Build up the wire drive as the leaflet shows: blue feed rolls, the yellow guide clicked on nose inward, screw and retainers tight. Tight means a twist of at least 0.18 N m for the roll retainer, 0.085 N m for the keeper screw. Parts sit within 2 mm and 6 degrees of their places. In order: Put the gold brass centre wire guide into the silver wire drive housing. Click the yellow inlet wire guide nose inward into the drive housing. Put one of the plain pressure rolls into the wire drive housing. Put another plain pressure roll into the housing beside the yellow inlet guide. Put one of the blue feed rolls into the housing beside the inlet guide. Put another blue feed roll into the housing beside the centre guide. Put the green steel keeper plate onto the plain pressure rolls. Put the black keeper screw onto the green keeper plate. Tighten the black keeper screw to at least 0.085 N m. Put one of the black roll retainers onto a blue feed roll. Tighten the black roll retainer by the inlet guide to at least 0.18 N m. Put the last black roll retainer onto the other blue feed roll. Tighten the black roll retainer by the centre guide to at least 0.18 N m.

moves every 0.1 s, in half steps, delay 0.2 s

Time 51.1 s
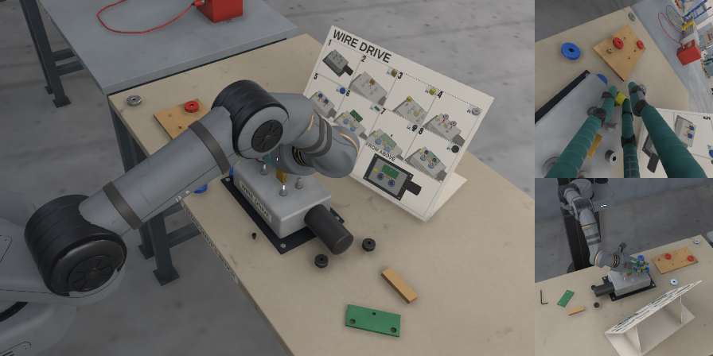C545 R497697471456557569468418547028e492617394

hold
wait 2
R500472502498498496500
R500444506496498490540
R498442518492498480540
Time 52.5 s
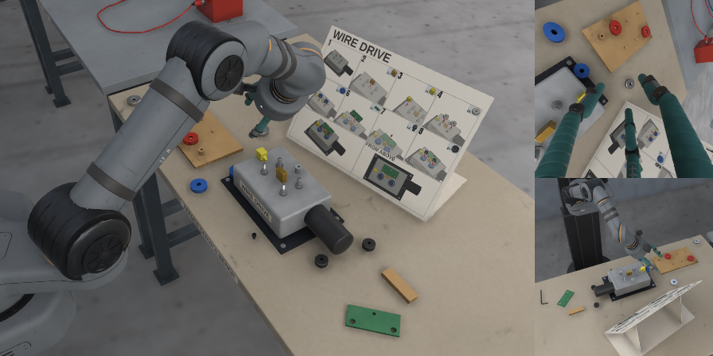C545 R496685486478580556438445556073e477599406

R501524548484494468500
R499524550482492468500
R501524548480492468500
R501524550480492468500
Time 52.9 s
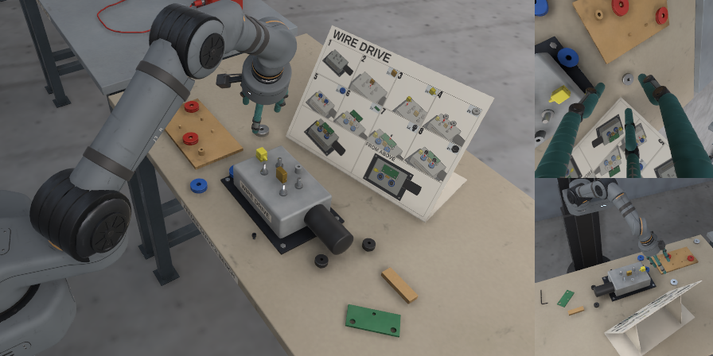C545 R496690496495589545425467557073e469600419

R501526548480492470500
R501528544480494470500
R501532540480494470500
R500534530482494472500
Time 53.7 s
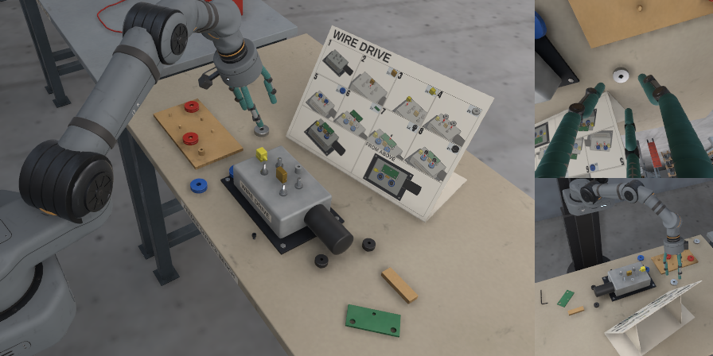C545 R496703514531593520415517549073e451615448

hold
R500500500
hold
R502504500
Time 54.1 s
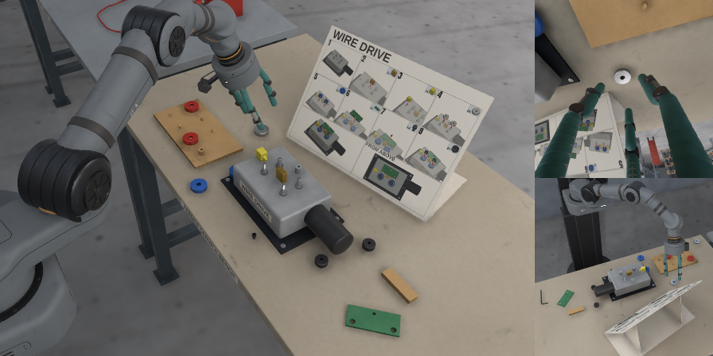C545 R496704514532593519415519550073e451615448

R508522504
R512542510
R514548512
R514542510
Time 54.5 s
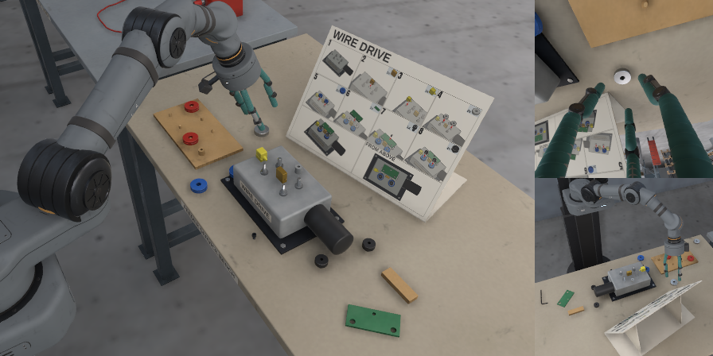C545 R497707514532593519415519550073e452620450

R510530506
R508518504
R504508504
R502504500
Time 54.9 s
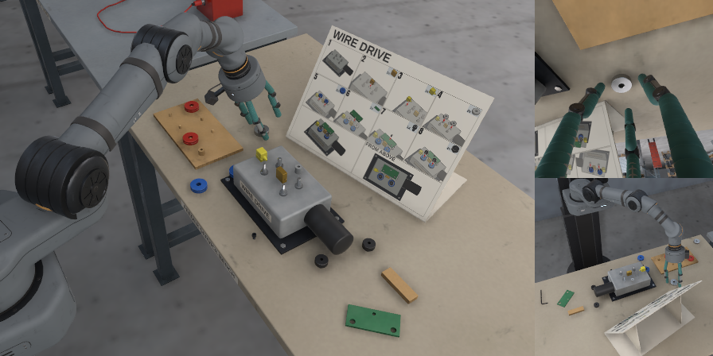C545 R499715516532593519415519550073e453626452

hold
R500500500500500500464
hold
hold
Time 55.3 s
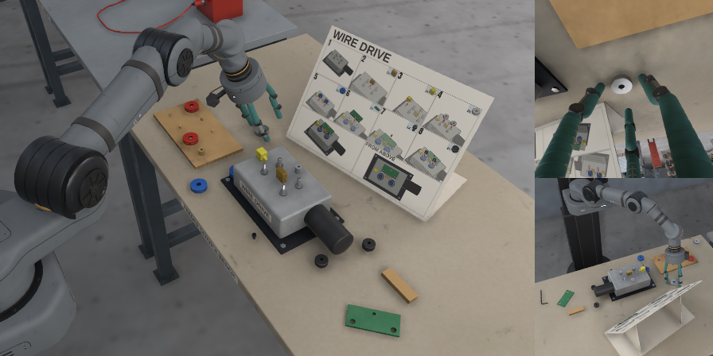C545 R500716517532593519415519550073e453627452

hold
hold
hold
hold
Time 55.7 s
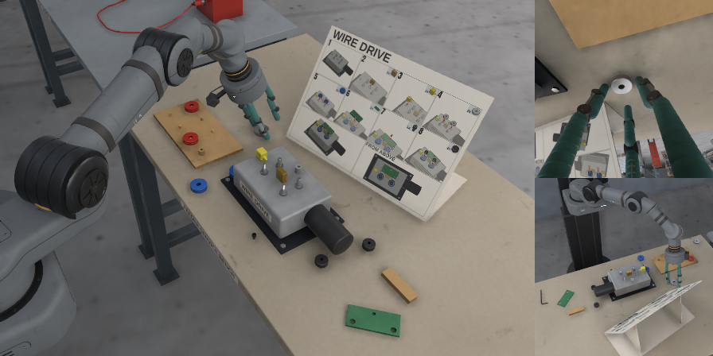C545 R500716517532593519415519550050e453627452

hold
hold
hold
R502464496
R506428486500502500500
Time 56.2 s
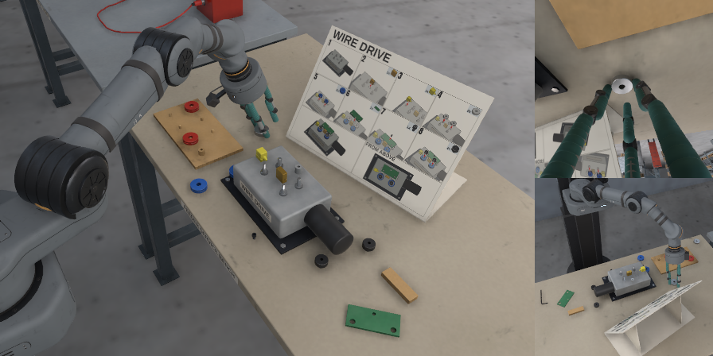C545 R500716517532593519415519550046e453627452

R513422452500506502500
R521438420500508502500
R529448404500510502500
R529452400500510502500e523430426
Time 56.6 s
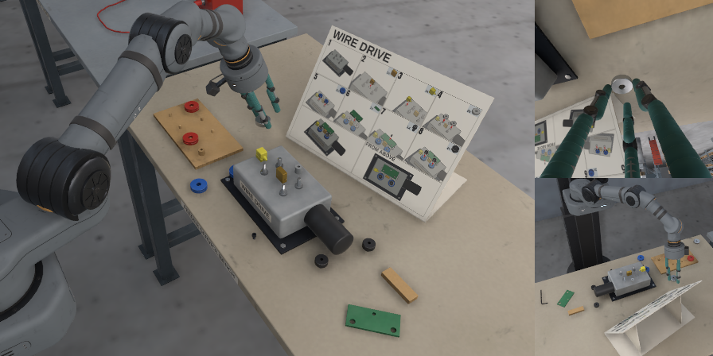C545 R501705512533593519416519551046e454617448

R527454400498510500500
R527456400498510502500
R529460398498512502500
R529466398498512502500
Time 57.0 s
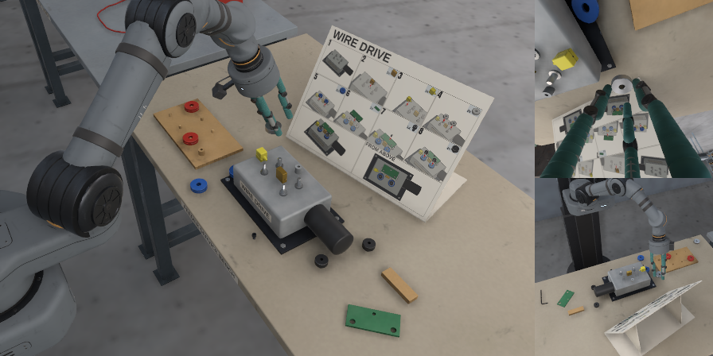C545 R508692489534592517421519558046e459596427

R529476394498510500500
R529486396500510500500
R527494404500510502500
R523500416498508502500
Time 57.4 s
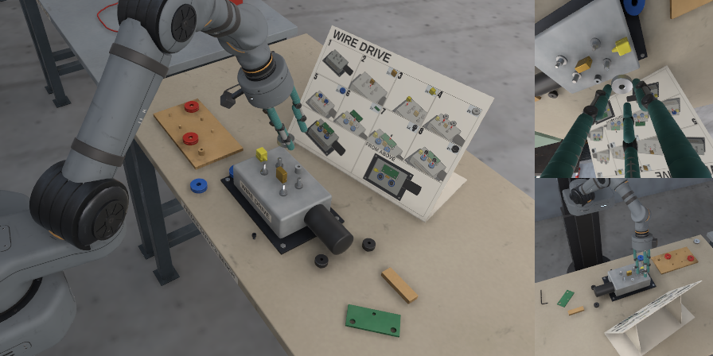C545 R515686466535592515425519564046e461586411

R517508438498506500500
R511516460498506500500
R506514482
R502508494
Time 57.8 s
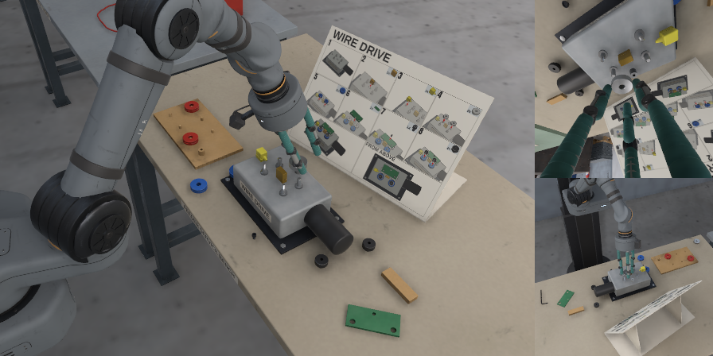C545 R520687450536593513429518568046e464584404

R500502498
hold
hold
hold
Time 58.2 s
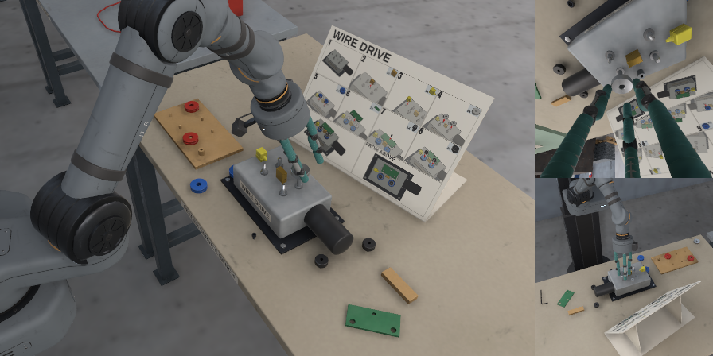C545 R521688449536593512430518569046e464584404

R498512500
R498522498
R500520500
R500512500
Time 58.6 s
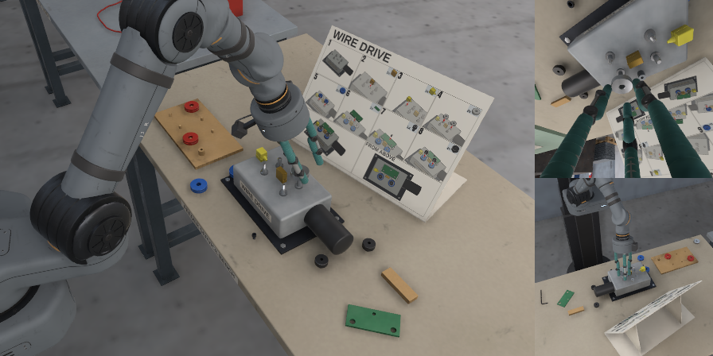C545 R520691448536593511430519569046e465585404

R498514500
R498518500
R500520500
R500520500
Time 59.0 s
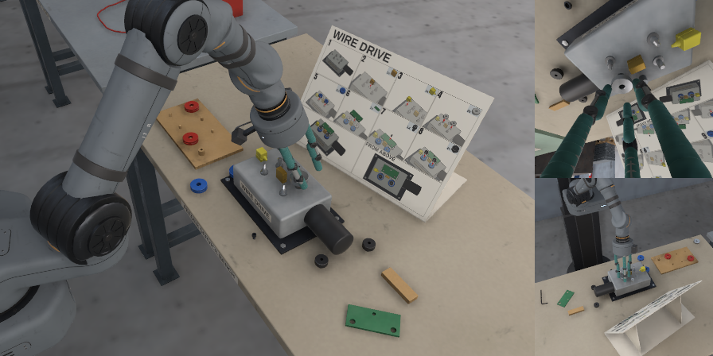C545 R520695448536593511430519569046e466587406

R498512500
hold
hold
R500502500500500502514
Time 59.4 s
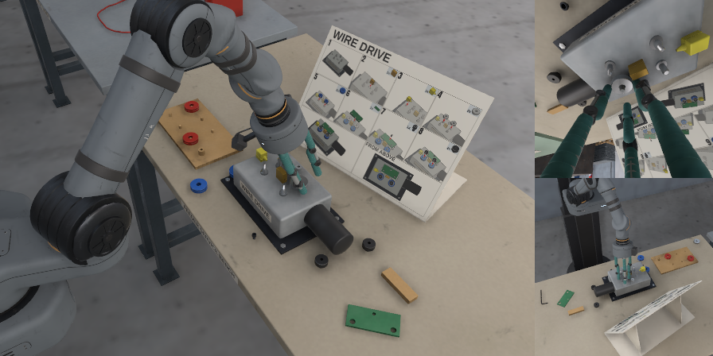C545 R520697448536593511430519569046e467588407

R500502500500500500508
hold
R500500500500500500500
R500498500
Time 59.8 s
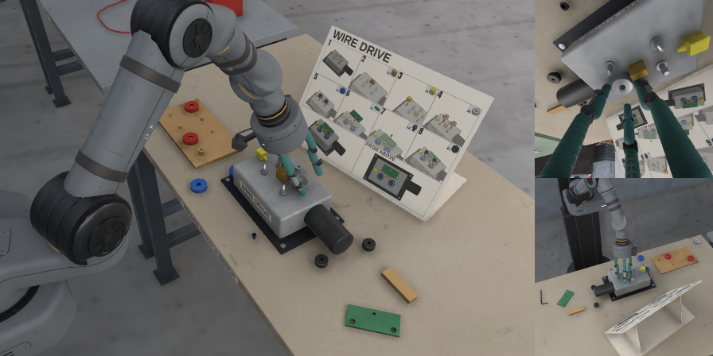C545 R520698448536593511430519568054e467588407

hold
hold
hold
R496466504500500500519
R488436512500496500500
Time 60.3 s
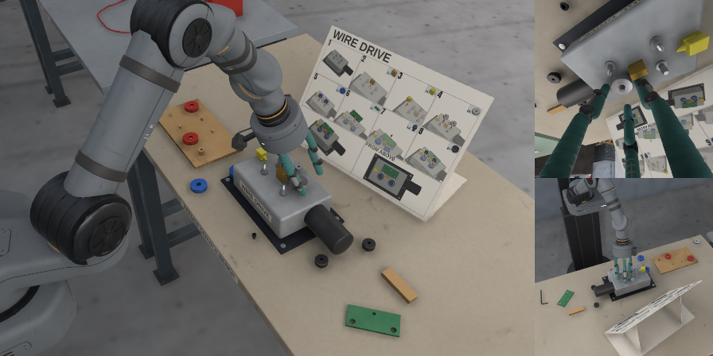C545 R520697448535593511430518569054e467588407

R460442533498490502500
R437468555498488502500
R423488571498486502500
R421498571498486502500
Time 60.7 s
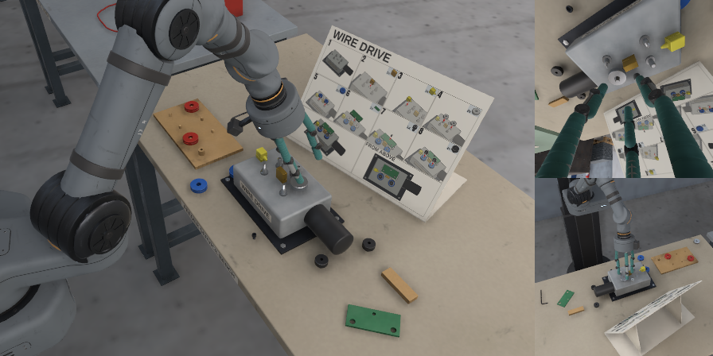C545 R514687453534593513426518565071e460583406

R423502569500484500500
R423506567500484500500
R421508569500484502500
R421510571500484502500
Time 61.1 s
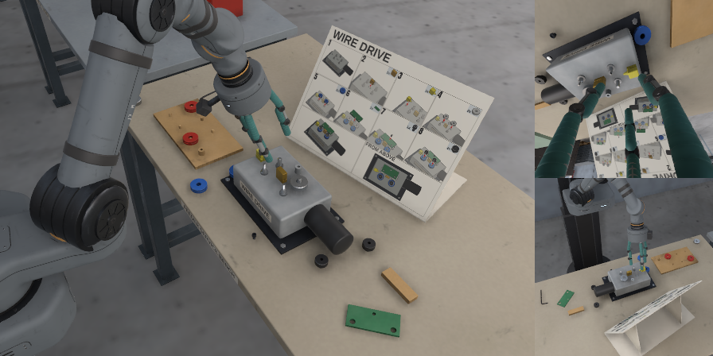C545 R499686467533593516420518557073e453583413

R423512569500486502500
R423510569500486502500
R421510569500484500500
R421512569500484500500
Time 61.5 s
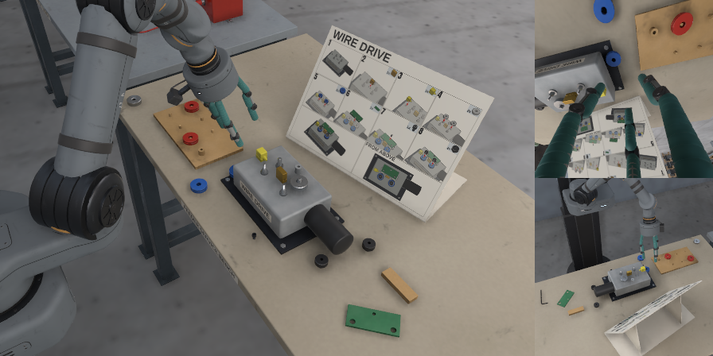C545 R480689483529594519413518547073e443585425

R423512569500484500500
R423510569502484500500
R423510569502484500500
R423512569502484500500
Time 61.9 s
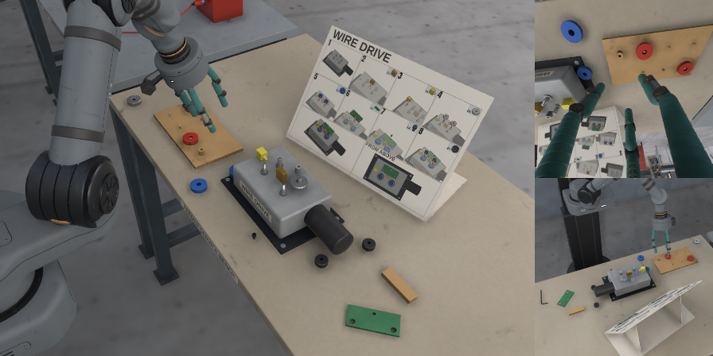C545 R462691498527594522408518536073e434589435

R423512569502486500500
R421510571502486500500
R421510569502484500500
R423510569502484500500
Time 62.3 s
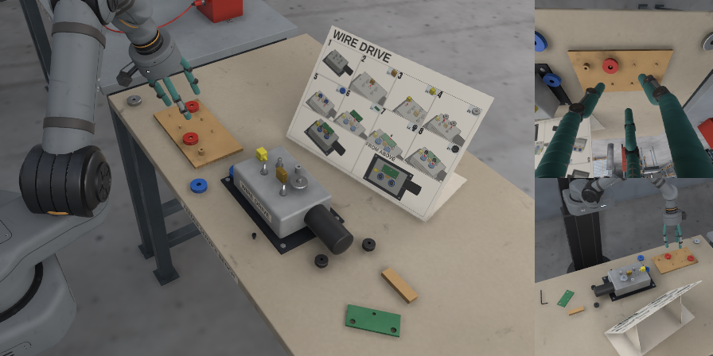C545 R445694513524594525405518526073e424596445

R423510569502484500500
R423512571502484500500
R423512569504484498500
R425510567504486498500
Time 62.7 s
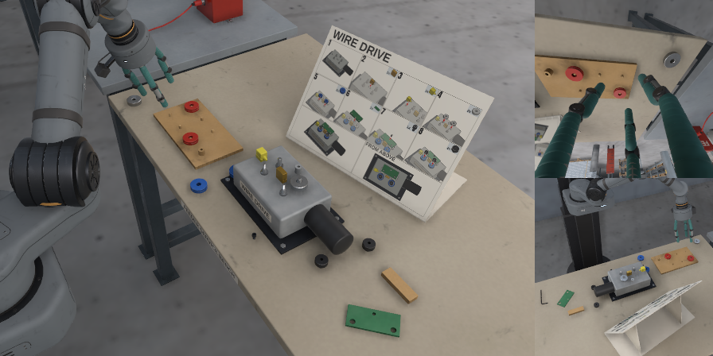C545 R427696528521594528403517514073e413604455

R433512561504488498500
R445518551504488500500
R464524535502490500500
R482526518502494498500
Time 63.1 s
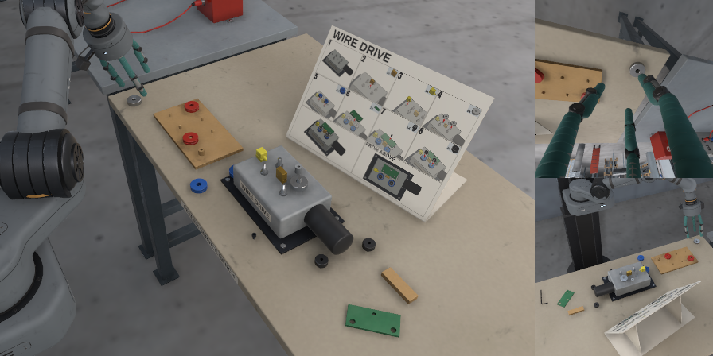C545 R411699541519593531402518504073e403615462

R494520508
R498510504502498500500
hold
hold
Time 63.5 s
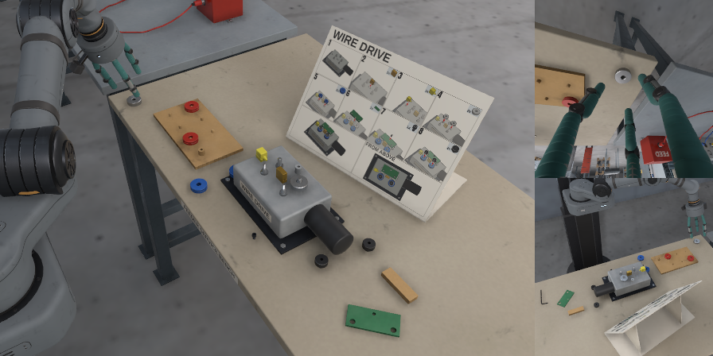C545 R407704545518593533402519501073e401619464

hold
hold
R502522506
R506542514
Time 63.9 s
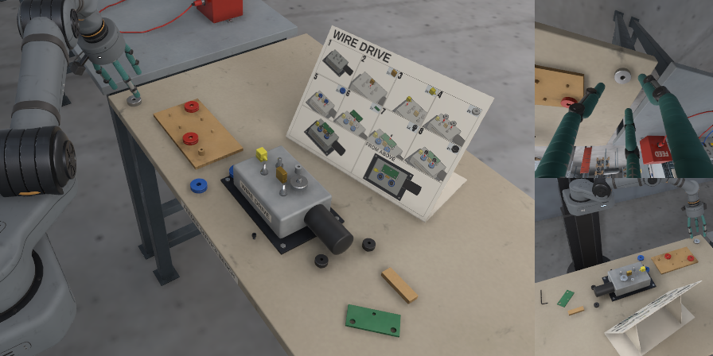C545 R407704545518593533402519500073e401619464

R508548518
R508542516
R504530510
R504518508
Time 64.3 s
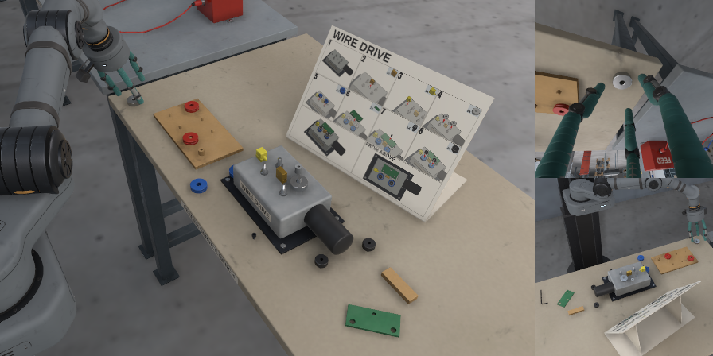C545 R409712548518593532402519500073e401626467

R502510504
R502504502
hold
R500500500500500500464
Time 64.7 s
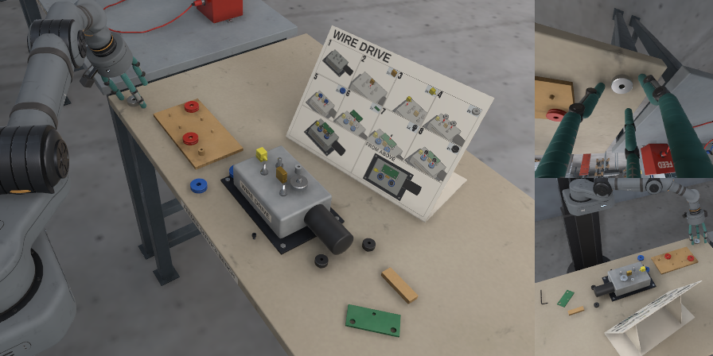C545 R409716549518593533402519500073e401631468

hold
hold
hold
hold
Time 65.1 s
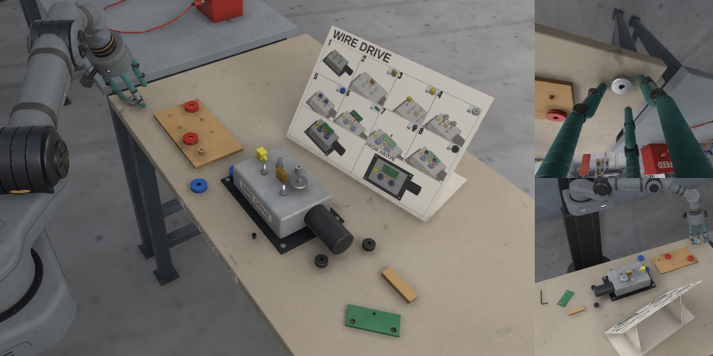C545 R409716549518593533402519500062e401631468

hold
hold
hold
hold
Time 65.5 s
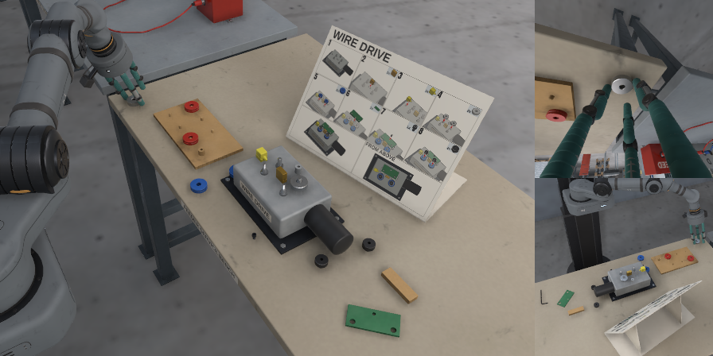C545 R409716549518593533402519500047e401631468

hold
R504464496500502500500
R514432488500508502500
R541434463498520504500
R567458439494530506500
R581474429494534508500
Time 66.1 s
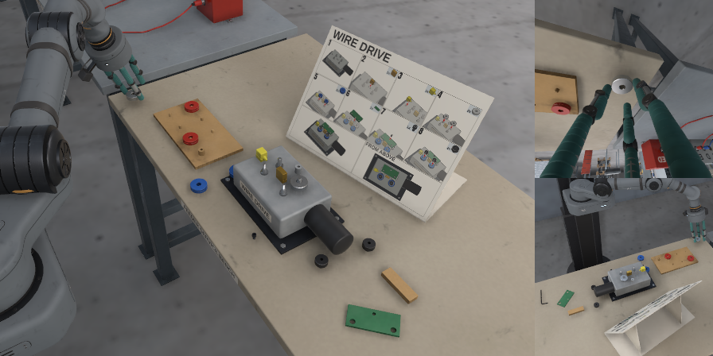C545 R411707547518593532402518505047e404621465

R581480425494536508500
R581480425494538506500
R579480425494538504500
R581482427494536504500
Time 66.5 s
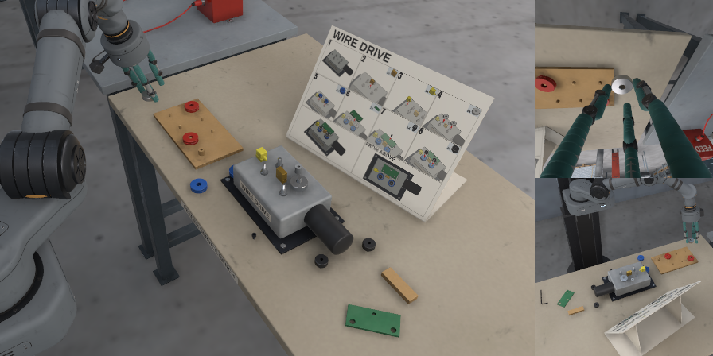C545 R429701532521595524405513529047e415609458

R581482427494536502500
R583482425494538502500e550476465
R581482427496538500500
R581482427496536500500
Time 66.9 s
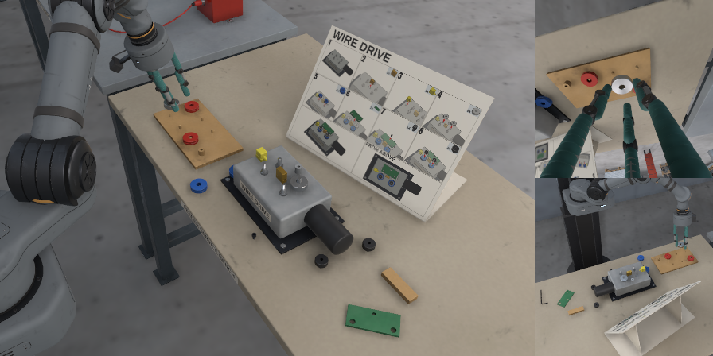C545 R447697516524596515417512554047e426601451

R579480427496536500500
R579480427496536498500
R581480427498536498500
R581480427498536496500
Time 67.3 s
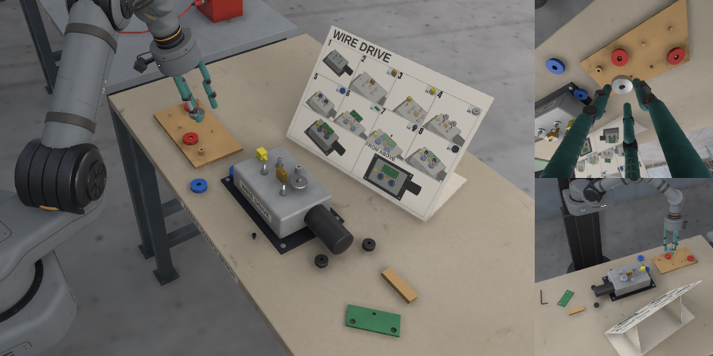C545 R462694503526596507432513572047e433597445

R581482427498538496500
R579482429498538496500
R579482429498536494500
R581484427498536492500
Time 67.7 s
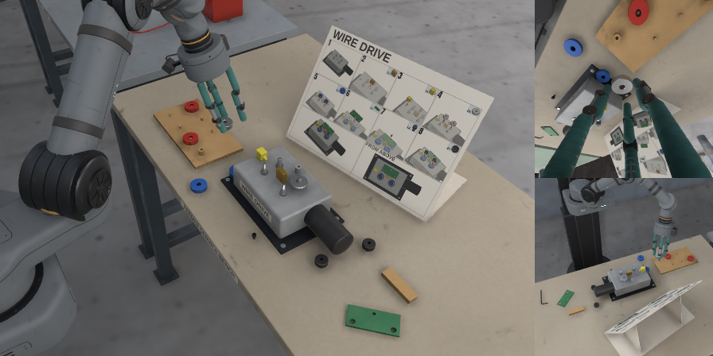C545 R483689485529596497458515590047e445593436

R577488429498534492500
R571492435498530494500
R561496445498526494500
R545506459500522494500
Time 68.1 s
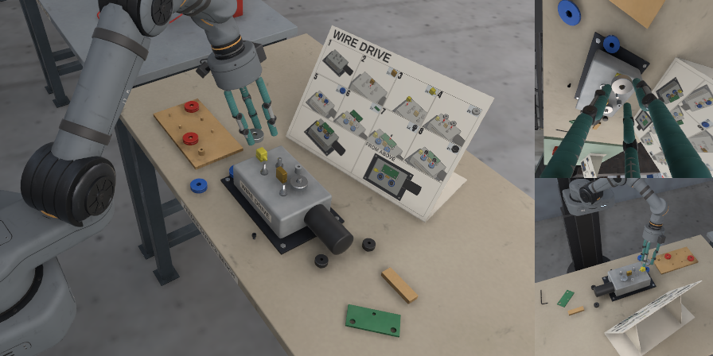C545 R500686470532594488484517597047e453592431

R530514474500514494500
R514512488500506496500
R504506496
hold
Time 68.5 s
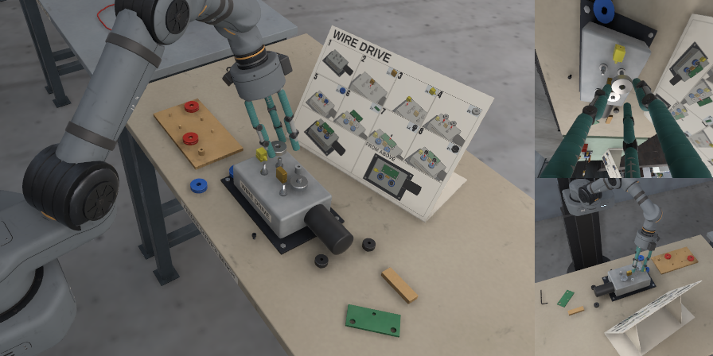C545 R509688462533593483498518598047e457593429

hold
hold
R500506502
R500514502500498500500
R502516504500496500500
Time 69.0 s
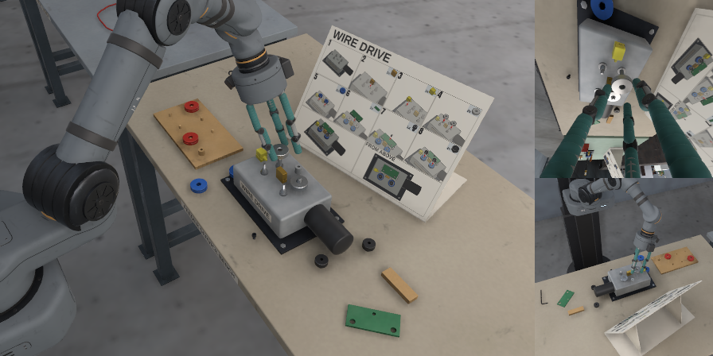C545 R510688462533593484499518598047e457594429

R502514502500496500500
R500512502500496500500
R498510500
R500514500
